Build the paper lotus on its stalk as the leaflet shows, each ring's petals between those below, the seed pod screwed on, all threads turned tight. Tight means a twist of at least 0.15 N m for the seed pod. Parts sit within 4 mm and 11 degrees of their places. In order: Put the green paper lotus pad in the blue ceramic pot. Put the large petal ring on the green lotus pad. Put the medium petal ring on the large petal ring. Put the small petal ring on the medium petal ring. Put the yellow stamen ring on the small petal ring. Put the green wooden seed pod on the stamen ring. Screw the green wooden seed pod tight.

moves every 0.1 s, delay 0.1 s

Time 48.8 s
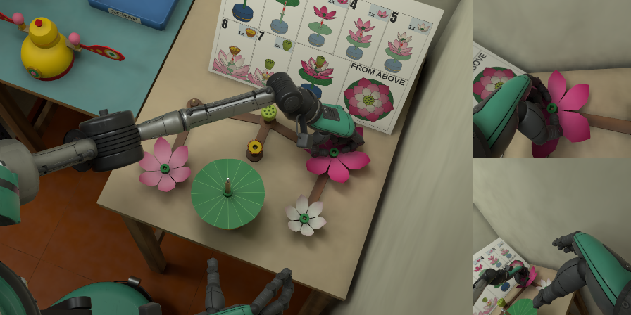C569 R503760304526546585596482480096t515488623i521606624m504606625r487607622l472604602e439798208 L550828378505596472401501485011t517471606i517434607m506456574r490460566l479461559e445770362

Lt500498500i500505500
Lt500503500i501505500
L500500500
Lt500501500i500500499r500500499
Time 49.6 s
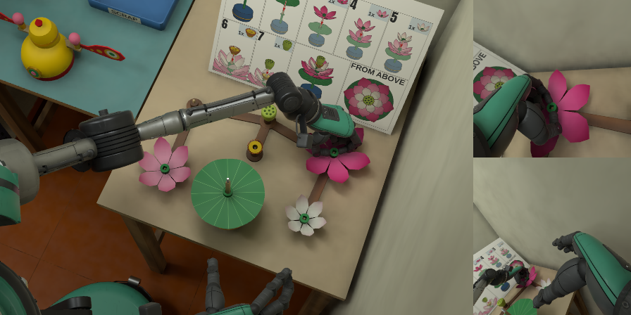C569 R503760304526546585596482480096t515488623i521606624m504606625r487607622l472604602e439798208 L550828378505596472401501485007t517469606i518439607m506456572r490460564l479461557e445770362

Lm500500497r500500497
Lm500500497r500500497l501499498
L500498500i501504498m500500497r500499498
L500489500
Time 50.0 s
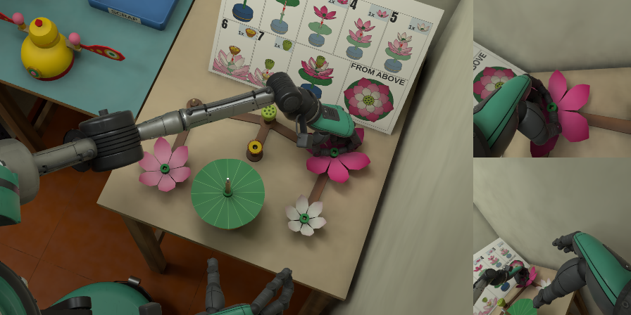C569 R503760304526546585596482480096t515488623i521606624m504606625r487607622l472604602e439798208 L550828378505596472401501485006t517469606i518439608m506456568r490460561l479460555e445770362

L500477500m500500498r500499499l500499499
L499465500
L499457500
L499449500t500498499r499499498l500500499
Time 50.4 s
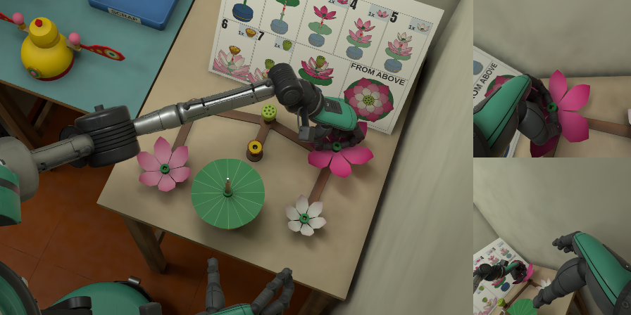C569 R503760304526546585596482480096t515488623i521606624m504606625r487607622l472604602e439798208 L550817378505596472401501485006t518469606i518439608m506456566r490459560l479459553e443770365

L499444499500500500500m500500499
L496444498
L491446494r500499499
L480452489
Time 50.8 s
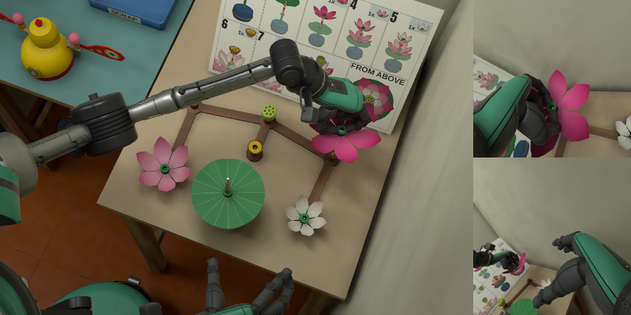C569 R503760304526546585596482480096t515488623i521606624m504606625r487607622l472604602e439798208 L548792377506596473401501485006t518468606i518439608m506456565r490458558l478459553e441767370

L468460483
L458472478
L453482475
L451493473
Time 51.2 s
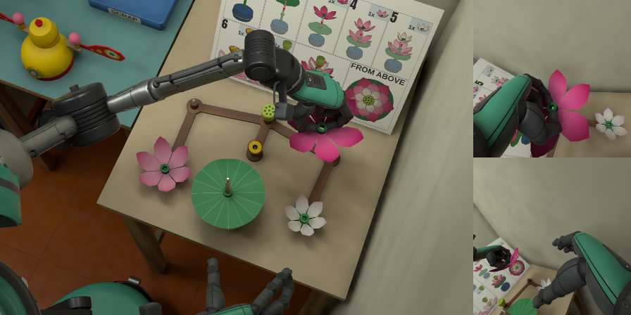C569 R503760304526546585596482480096t515488623i521606624m504606625r487607622l472604602e439798208 L535780370506596473401502485006t518468606i518439608m506456565r490458558l479459553e433770375

L450498472
L450502472
L450503473
L451504473
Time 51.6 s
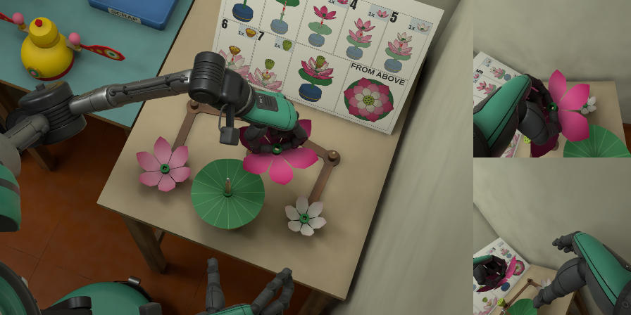C569 R503760304526546585596482480096t515488623i521606624m504606625r487607622l472604602e439798208 L515779360506596472401502485006t518468606i518439608m506456565r490458558l479459553e417776378

L453504474
L464508480
L476512487
L489510494
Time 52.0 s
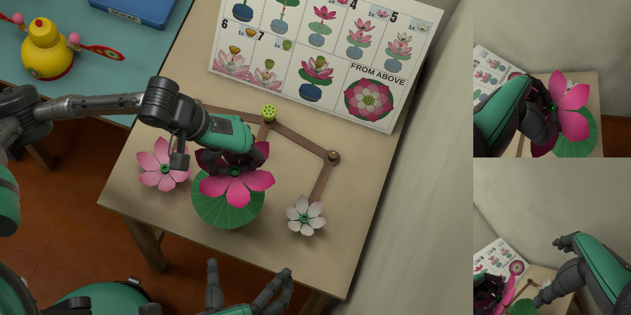C569 R502760304526546585596482480096t515488623i521606624m504606625r487607622l472604602e439798208 L497783350506596472401502485006t518468606i518439608m506456565r490458558l479459553e399781378

Lt499500500
L500501500i500503498m500500501r500500501l500500501
L500500500499500501500m500500502r500501502
Lt500500499i500504498l500500502
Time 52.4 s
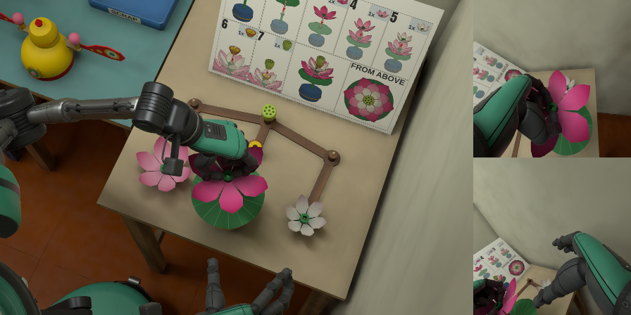C569 R503760304526546585596482480096t515488623i521606624m504606625r487607622l472604602e439798208 L496784350505596472401501485007t517469607i518439608m506456565r490458558l478459553e398781378

Lm500500502
hold
L500502500500499502500
L499504501499498503500
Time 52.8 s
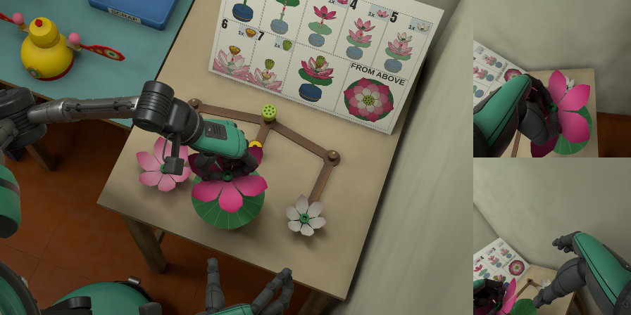C569 R503760304526546585596482480096t515488623i521606624m504606625r487607622l472604602e439798208 L496784350505596471401500485007t517470606i518440607m506456568r490459560l478459554e398781378

L499508501
L500510500
L500512500
L500512500
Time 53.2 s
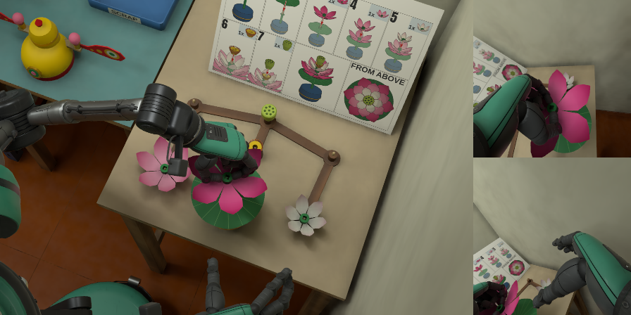C569 R503760304526546585596482480096t515488623i521606624m504606625r487607622l472604602e439798208 L496787350503595470401497483007t517470606i518440607m506456568r490459560l478459554e397782377

L500513500
L500515500
L500520500
L499526500
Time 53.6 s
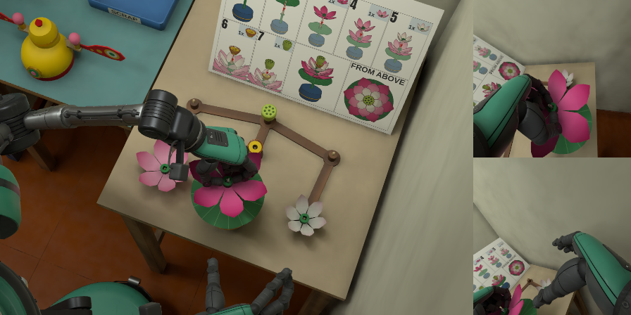C569 R503760304526546585596482480096t515488623i521606624m504606625r487607622l472604602e439798208 L496795350503595470401497483007t517470606i518440607m506456568r490459560l478459554e394783375

L499527500
L499523500
L499514500
Lt500498500
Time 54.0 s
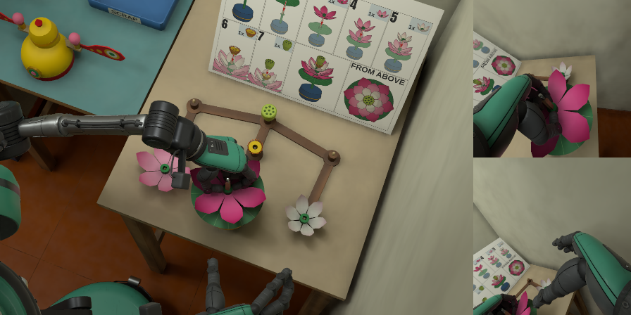C569 R503760304526546585596482480096t515488623i521606624m504606625r487607622l472604602e439798208 L496803350503595470401497483007t517470606i518439607m506456568r490459560l478459555e391785373

hold
Li501504498m500500499l501500499
Lr500500499
L500500500t500500499i500501500l500500499
L500499500t500501500i500499500m500500501r500500501l500500501
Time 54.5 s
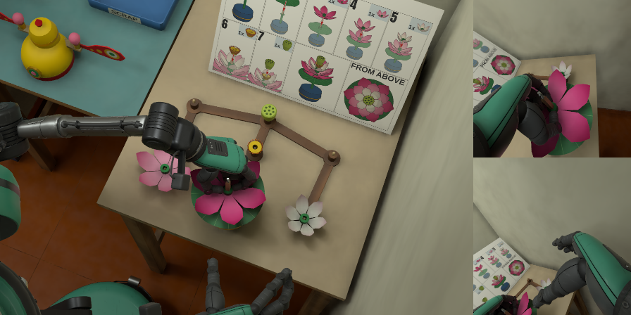C569 R503760304526546585596482480096t515488623i521606624m504606625r487607622l472604602e439798208 L496804350503595470401498483006t518469606i518439607m506456567r490459559l479459554e390785373

Lt500502500m500500501r500500501
L500496500t500503501i500498500l500500501
L500488500t500503500i500498500
L500479500t499505500i499494500m500500501r500500501l500500501
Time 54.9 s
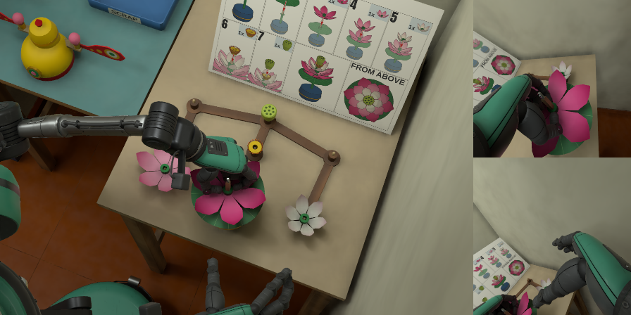C569 R503760304526546585596482480096t515488623i521606624m504606625r487607622l472604602e439798208 L495803350503595470401497483010t518472607i518437608m506456568r490459560l478459555e391785373

L500469500t499503500m500500504r500500502l500500502
L500463499t500501500m500500505r500501504
L500461499m500500504l500500502
L500463500m500500503r500501503
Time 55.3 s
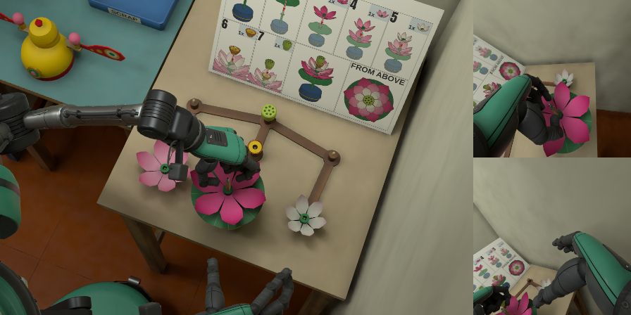C569 R503760304526546585596482480096t515488623i521606624m504606625r487607622l472604602e439798208 L496790350503595470401498483016t517475607i517432608m506456572r490459563l478459557e395783376

L500470500r500500502
L500479500l501500501
L500489500r500500501l501502502
Ll500501501
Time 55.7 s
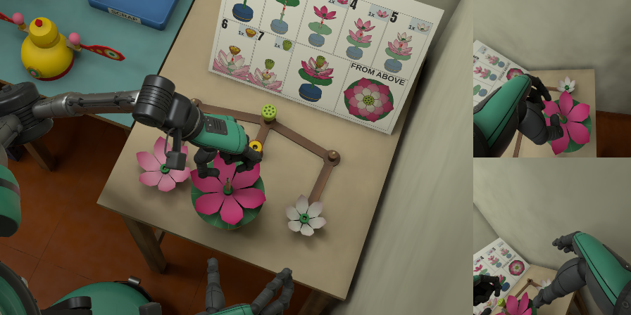C569 R503760304526546585596482480096t515488623i521606624m504606625r487607622l472604602e439798208 L496779350503595470401498483016t517475607i517432608m506456574r490460565l478460558e401779379

Ll500501501
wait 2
Lt500502504i499496506
Lt501512513i498485515
Lt501523517i498472516
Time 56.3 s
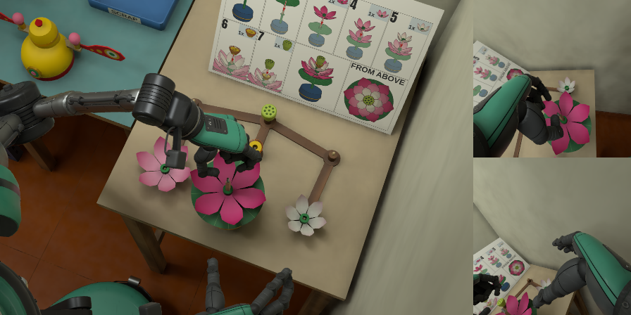C569 R503760304526546585596482480096t515488623i521606624m504606625r487607622l472604602e439798208 L496778350503595470401497483018t517476609i516429612m506456574r490460566l478461559e402779380

Lt499531512i500470508
Lt499525504
Lt498513499i501491499
Lt498506498
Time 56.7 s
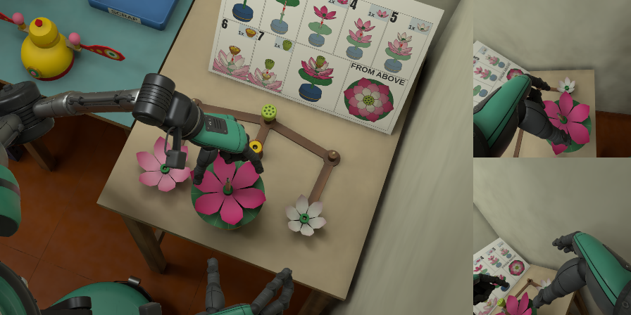C569 R503760304526546585596482480096t515488623i521606624m504606625r487607622l472604602e439798208 L496778350503595470401497483067t517509624i516396624m506456574r490460566l478461559e402779380

hold
hold
L490499506t499497501i499503501
L479499512t500493502
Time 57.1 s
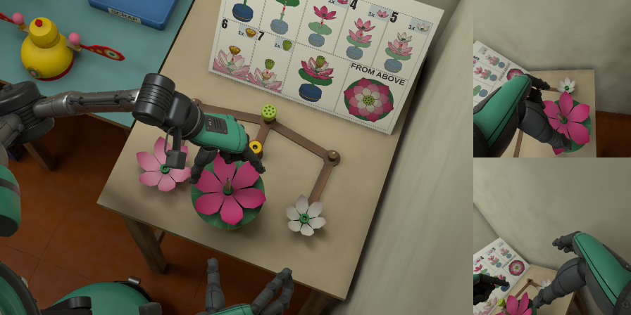C569 R503760304526546585596482480096t515488623i521606624m504606625r487607622l472604602e439798208 L494778351503595470401498483071t515512623i516395624m506456574r490460566l478461559e400779380

L467501519500501500500t500489503i500507502m500500498r500499498l501500498
L461504523t500499500i500501500m500500501r500499500l501500500
L458510525500501500500i501500500m500500501r500500501
L459517524i500498500m500500501
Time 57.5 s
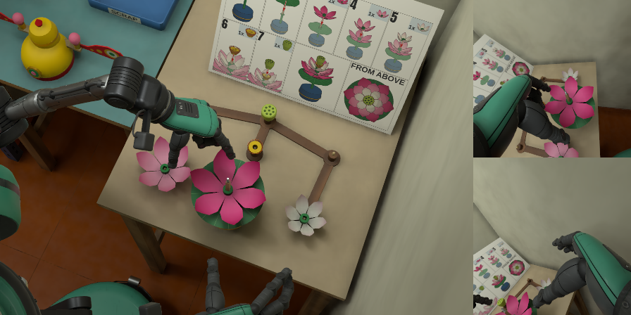C569 R502760305526546585596482480096t515488623i521606624m504606625r487607622l472604602e439798208 L480780360504595470401499484064t515506624i515398625m506456574r490459566l479461559e384782375

L464527521500501500500
L469534519t500501500
L476541515
L482546511501501500500
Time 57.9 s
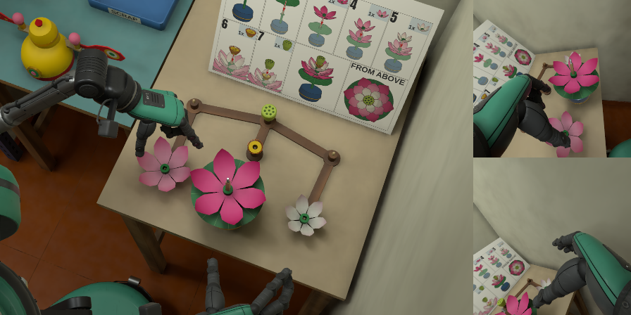C569 R503760304526546585596482480096t515488623i521606624m504606625r487607622l472604602e439798208 L467793368504595469401499484066t515509624i515400626m506456574r490460566l479461559e368787362

L489547506
L494545504
L498536501500500500500
L499526500
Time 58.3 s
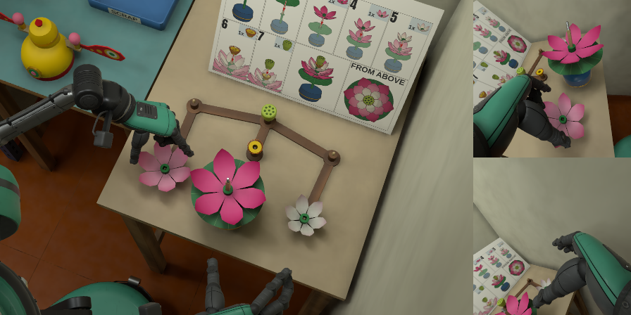C569 R503760304526546585596482480096t515488623i521606624m504606625r487607622l472604602e439798208 L464812370504595470401500485066t515509624i515400626m506456574r490460566l479461559e362788353

L500513500
hold
L500500500
hold
L500501500
L500509500500500499500
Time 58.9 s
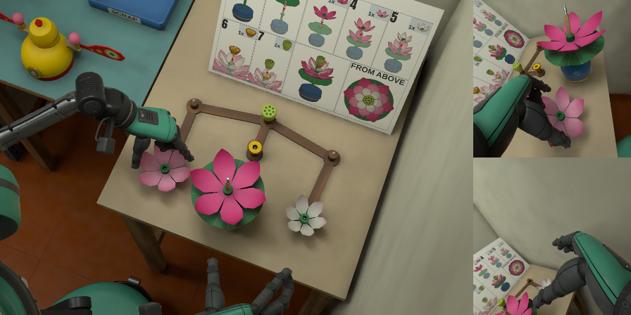C569 R503760304526546585596482480096t515488623i521606624m504606625r487607622l472604602e439798208 L463815370504595470401500485066t515509624i515400626m506456574r490460566l479461559e361789352

L500517500
L499520499
L500518500
L500511500
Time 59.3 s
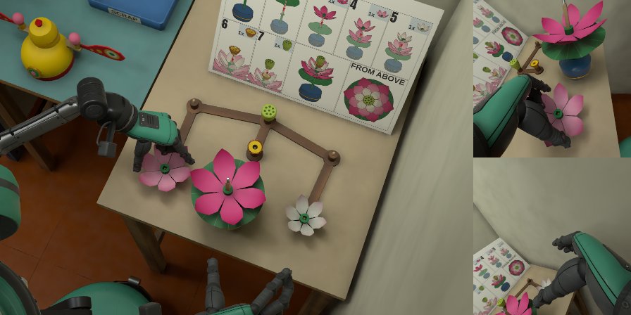C569 R503760304526546585596482480096t515488623i521606624m504606625r487607622l472604602e439798208 L463822370505595470401501485066t515509624i515400626m506456574r490460566l479461559e361789350

L500504500
hold
Lt500496500i500501500
Lt500490501i500506500
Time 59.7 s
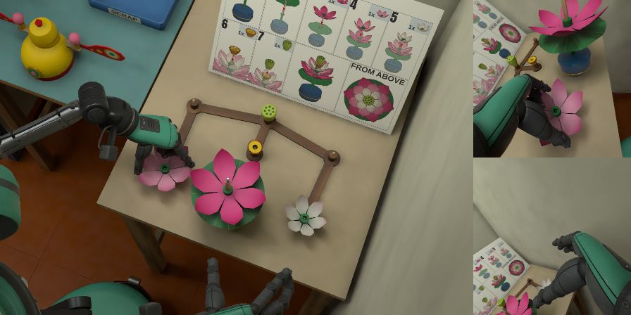C569 R503760304526546585596482480096t515488623i521606624m504606625r487607622l472604602e439798208 L463824370505595470401501485065t515509624i515400626m506456574r490460566l479461559e360789349

Lt500487500i500509499
Lt500488500
Lt500499500i500496499r500500499
Lt500495502i500500502m500500497r500500497l500500498
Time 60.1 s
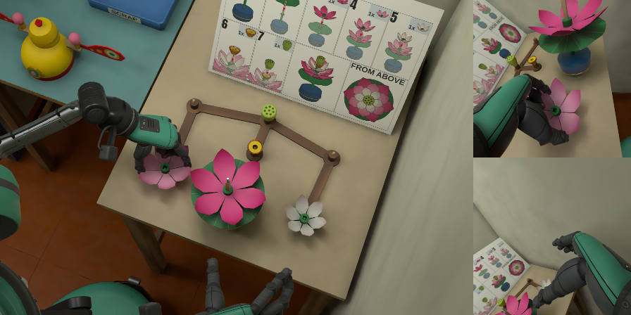C569 R503760304526546585596482480096t515488623i521606624m504606625r487607622l472604602e439798208 L463824370505595470401501485054t515500624i515407626m506456574r490460566l479461559e360789349

Lt500493502i500505503
Lt500492501i500506501m500500497r500500497l501500497
Lt500489501i500506501m500500497r500500497
Lt501489500m500500497r500500497l501499498
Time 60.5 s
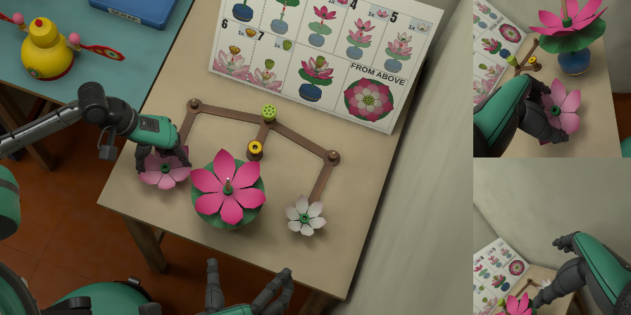C569 R502760304526546585596482480096t515488623i521606624m504606625r487607622l472604602e439798208 L463824370505595470401501485054t515500625i515407627m506456571r490460563l479461557e360789349

Lm500500497r500500497l500500498
L500498500t501490500m500500497r500500497l500500498
L500489499
L500479499500502499500m500500497r500499497l500499498
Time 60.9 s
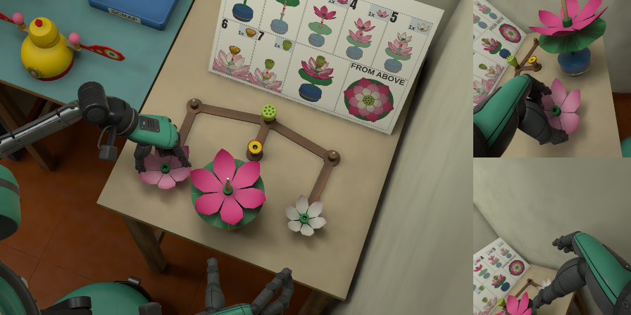C569 R503760304526546585596482480096t515488623i521606624m504606625r487607622l472604602e439798208 L463824370505595470401501485053t515500624i515407627m506456568r491460560l479461554e360789349

L500472499500507499500
L500470500500513500500t500491501i500505500m500500497l500499498
L501467500500518500500m500499498r499499499
L501465500500520500500
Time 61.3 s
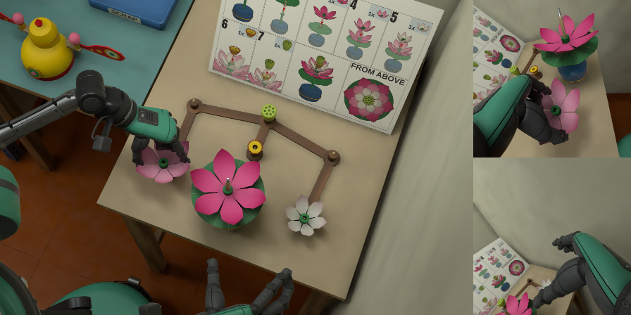C569 R502760304526546585596482480096t515488623i521606624m504606625r487607622l472604602e439798208 L463812370502595470400502498053t515500624i515407627m506456564r491459557l479459552e363786358

L501463500500520500500
L501463500500519501500r500499499l500499499
L501465499499519501500
L502466499499520501500
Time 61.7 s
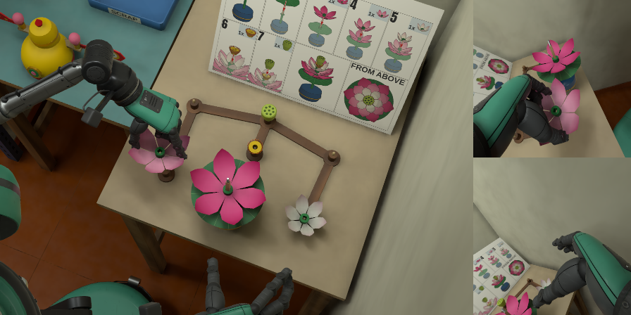C569 R503760304526546585596482480096t515488623i521606624m504606625r487607622l472604602e439798208 L463798370495596471403502522054t515500624i515408627m506455563r490458557l478459551e368783368

L504469498500520500500
L507472497500520500500
L509475495499519500500
L511477493499519500500e528482521
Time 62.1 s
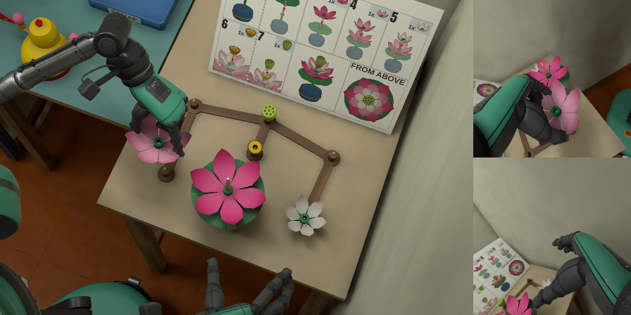C569 R503760304526546585596482480096t515488623i521606624m504606625r487607622l472604602e439798208 L465785369487596473413502549054t515500624i515408627m506455563r490458556l478458551e378776379

L514480491500520500500
L517483489500520500500
L520487488500519500500
L523491486500519500500e537483511
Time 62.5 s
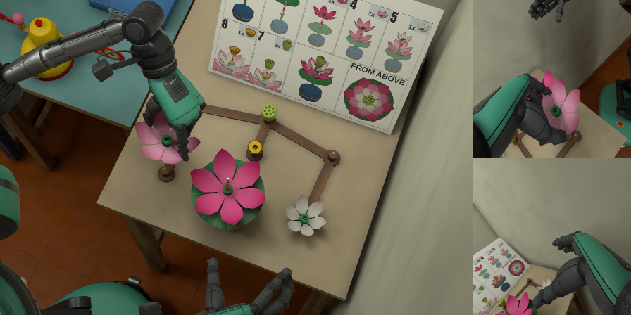C569 R503760304526546585596482480096t515488623i521606624m504606625r487607622l472604602e439798208 L470777366480595478430502572054t515500624i515408627m506455563r490458556l478458551e390767388

L527495484500519500500e542488505
L529499482499519499500e544491500
L531500482499519499500e546494495
L531502481500519499500e547495490
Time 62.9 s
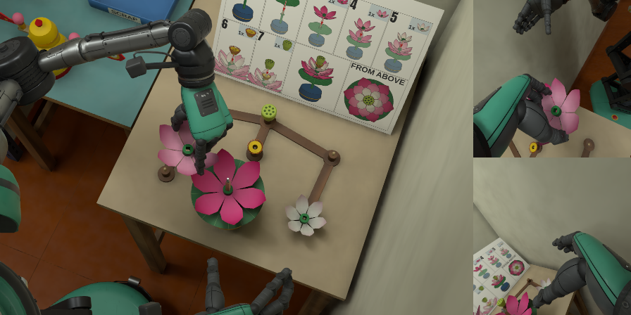C569 R503760304526546585596482480096t515488623i521606624m504606625r487607622l472604602e439798208 L480774360474595485453501588054t515500624i515408627m506455563r490458556l478458551e407761391

L530502481500518499500e545492489
L528503482500517499500e540489489
L521507486500513500500e529490492
L513510491500508499500e515492496
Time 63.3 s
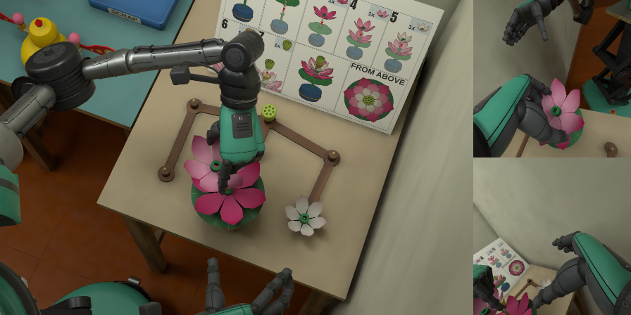C569 R503761304526546585596482480096t515488623i521606624m504606625r487607622l472604602e439798208 L492775352471596492478501598054t515500624i515408627m506455563r490458556l478458551e426758386

L506508496500503499500
hold
hold
hold
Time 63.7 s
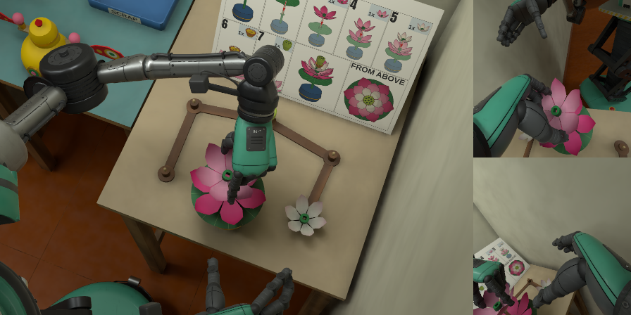C569 R503760305526546585596482480096t515488623i521606624m504606625r487607622l472604602e439798208 L496778350471596495486501599054t515500624i515408627m506455563r490458556l478458551e430756385

L499501500500500496500
L498502501499499493500
L497502501498499491500
L498503501498499491500
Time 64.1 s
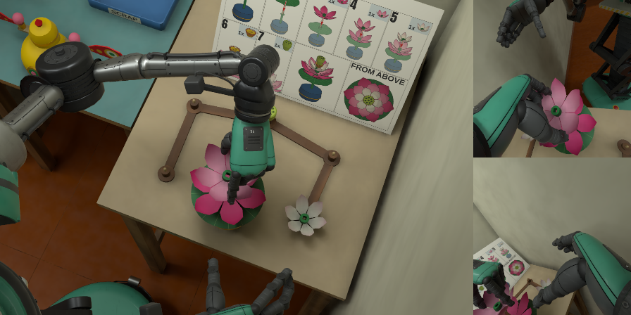C569 R503760304526546585596482480096t515488623i521606624m504606625r487607622l472604602e439798208 L496779350478597494485503599054t515500624i515408627m506455563r490458556l478458551e426756387

L499507500
L500511500500500498500
L500513500
L500514500
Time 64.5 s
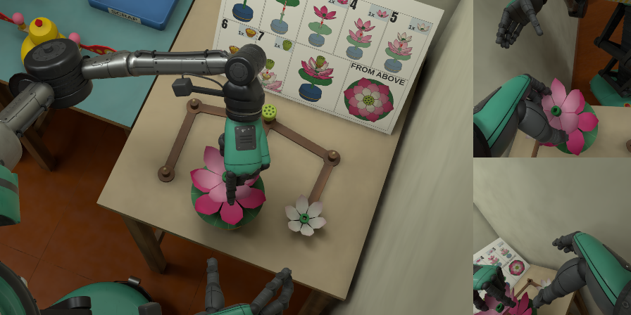C569 R503760304526546585596482480096t515488623i521606624m504606625r487607622l472604602e439798208 L496782350484598492484505599054t515500624i515408627m506455563r490458556l478458551e423757388

L500516500
L500519500
L500522500
L499524500
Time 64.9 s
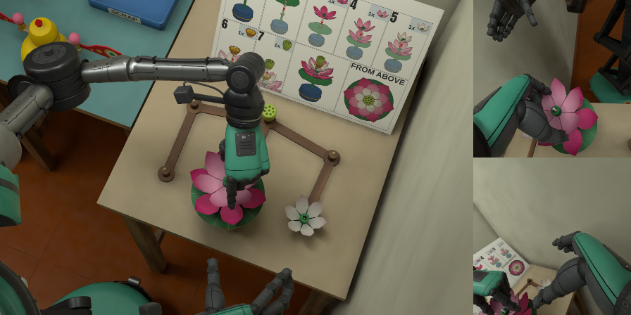C569 R503760304526546585596482480096t515488623i521606624m504606625r487607622l472604602e439798208 L496788350484598492484505599054t515500624i515408627m506455563r490458556l478458551e422759387

L500516500
hold
hold
hold
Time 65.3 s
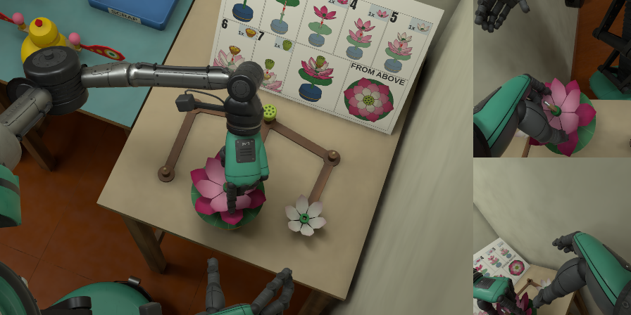C569 R503760304526546585596482480096t515488623i521606624m504606625r487607622l472604602e439798208 L496795350484598492484505599054t515500624i515408627m506455563r490458556l478458551e421761387

Lt500492501i500502500l500500501
L500499500t500499501i500497499m500501505r500501504l501502502
L500498500t500506500i500491498m500500506r500502508l501502505
Lt500509499i500489497m500502508l501502507
L500498500t500509499i500489497m500500507l500501506
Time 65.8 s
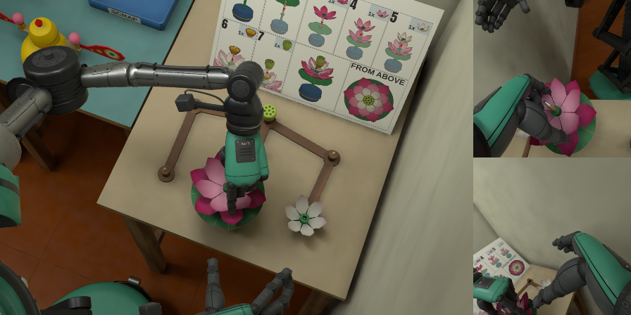C569 R503760304526546585596482480096t515488623i521606624m504606625r487607622l472604602e439798208 L496795350484598492484505599062t515506625i515402626m506456569r490460563l479461556e421761387

L499498500t500504499i500494498m500500505r500500502
L499498500i500497499r500500502
L500498500r500500502l500500501
hold
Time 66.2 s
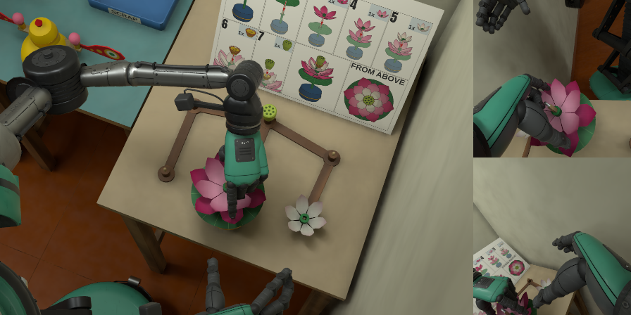C569 R503760304526546585596482480096t515488623i521606624m504606625r487607622l472604602e439798208 L496794350484598492484505599069t515510623i515396624m506456574r490460565l479461559e421761387

hold
hold
L500487500
L501474499t500494501i500506501
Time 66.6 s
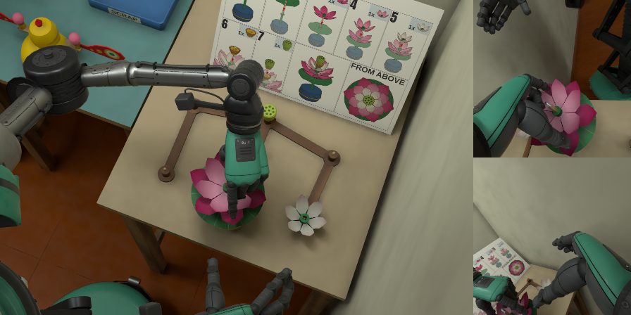C569 R503760304526546585596482480096t515488623i521606624m504606625r487607622l472604602e439798208 L496792350484598492484505599068t515510623i515396624m506456574r490460566l478461560e422760387

L508465498500498500500t500492501i500508501
L519466497500496501500i500507501
L535476495500493501500t500495500i500505500
L547490492500491502500t500496500i500504500
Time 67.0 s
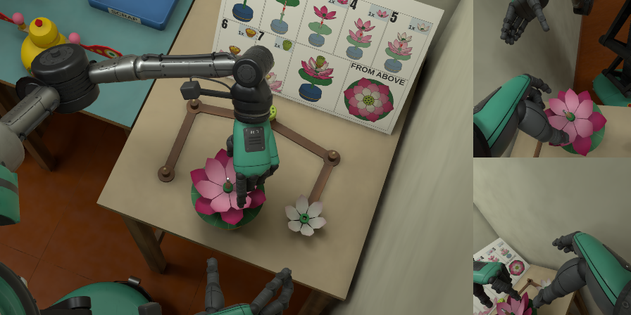C569 R502760304526546585596482480096t515488623i521606624m504606625r487607622l472604602e439798208 L501780349484598492481505598057t515502625i515405626m506456574r490460566l478461560e426758386

L553500491500489503500t500496500i500504500
L552506491500489502500t500492501i500507501m500500499r500500499l500500499
L546518492500488502500t500499500i500501500m500501500r499500500l501500500
L539532493500487502500t500494500i500505500r500500499
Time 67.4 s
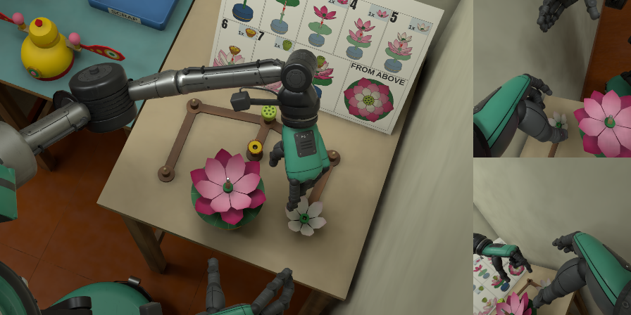C569 R503760304526546585596482480096t515488623i521606624m504606625r487607622l472604602e439798208 L522780345481598489466505594047t515496625i515411626m506456574r490460566l478461559e443755376

L529544496500486502500t501488500i501512500m500500497r500500497l501499498e512505484
L520550498500485502500t500502500i500498500m500499500r500500501l500499500e503511490
L512552500500485502500l500500501e497516493
L506550500500487501500m500500502r500500502e495518495
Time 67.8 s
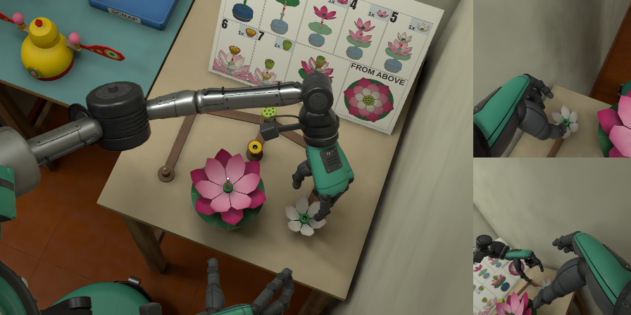C569 R503760304526546585596482480096t515488623i521606624m504606625r487607622l472604602e439798208 L533801343479596484446503584045t515494625i515412626m506456573r490460566l479460559e450758367

L502541500500491501500t500503499i500497499
L500530500500494501500
L500516500
hold
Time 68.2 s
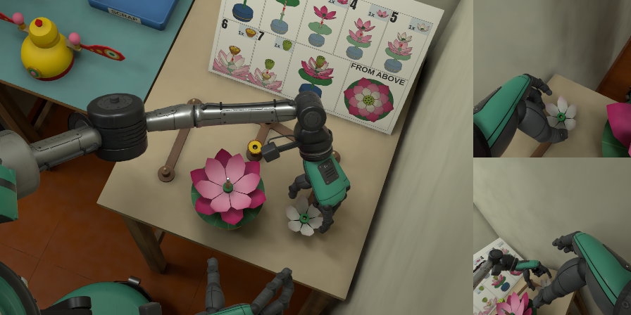C569 R503760304526546585596482480096t515488623i521606624m504606625r487607622l472604602e439798208 L534814343479596481438502579049t515497624i515410625m506456574r490460566l479461560e449762365

hold
hold
hold
L500509500
